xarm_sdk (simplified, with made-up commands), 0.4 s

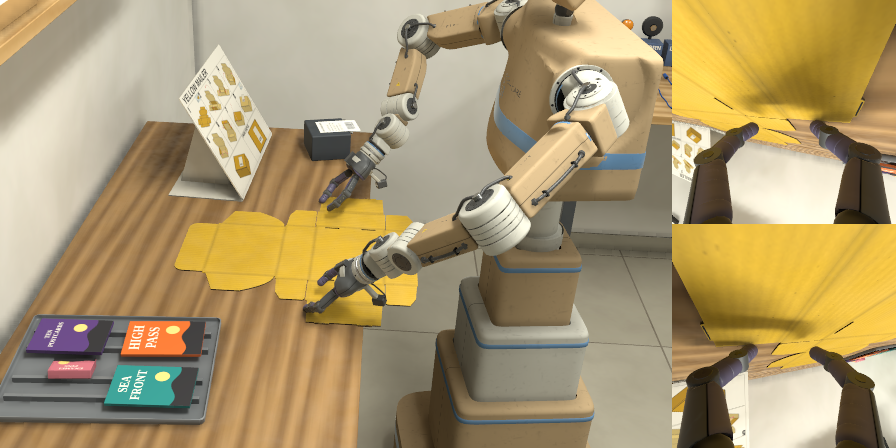R 452 -224 25, 67 31 -67, -19 95 24, 60, tips 0 -39 146, 0 38 146. L 501 180 25, 58 -46 -67, 41 88 -25, 60, tips 0 39 146, 0 -38 147. Base. Camera 593 1702 1048, -7 -87 -49, -100 7 3
right.set_servo_cartesian([452.5, -224.3, 25.3, 160.3, 44.2, 177.2])
right.set_gripper_position(408)
right.move_thumb(0.0, -39.2, 146.0)
right.move_index(0.0, 37.9, 146.5)
left.set_servo_cartesian([500.7, 180.3, 25.2, -159.9, 44.1, 169.1])
left.set_gripper_position(403)
left.move_thumb(0.0, 38.6, 145.8)
left.move_index(0.0, -37.8, 146.7)
base.move(0.0, 0.0, 0.0)

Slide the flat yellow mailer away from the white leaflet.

right.set_servo_cartesian([455.8, -225.5, 23.4, 160.2, 44.0, 177.2])
right.set_gripper_position(402)
right.move_thumb(0.0, -38.9, 146.1)
right.move_index(0.0, 38.5, 146.7)
left.set_servo_cartesian([504.1, 179.2, 23.8, -159.9, 43.9, 169.1])
left.move_thumb(0.0, 38.0, 145.9)
left.move_index(0.0, -37.7, 147.0)
base.move(-2.5, 1.1, 0.0)
